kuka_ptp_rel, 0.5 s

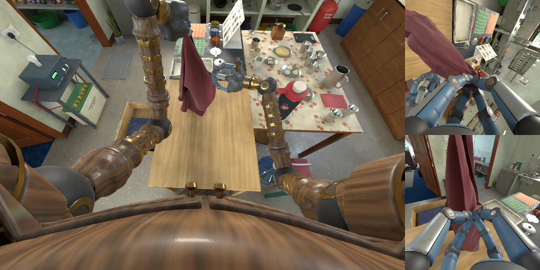R joints 52 20 -60 109 68 -59 87, 739 -38 499, 52 81 -27, 55 -56 -62, 5, tips 0 -10 175, 12 -3 176, 3 14 174, -10 0 175. L joints -7 40 -2 124 10 -113 -113, 760 98 719, 73 -25 -63, 52 80 28, 1, tips 0 10 180, 11 2 181, 0 -11 182, -11 -3 184. Torso joints 538. Base. Camera 100 1 1077, 44 2 -90, 4 -100 0

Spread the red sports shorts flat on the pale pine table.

R: PTP_REL {A1 -1.52, A2 -2.66, A3 0.24, A4 -3.49, A5 4.04, A6 3.36, A7 -4.19}
R: GRIP(0.0)
L: PTP_REL {A1 0.13, A2 -0.33, A3 -3.10, A4 0.06, A5 -2.81, A6 1.42, A7 -4.87}
L: GRIP(0.0)
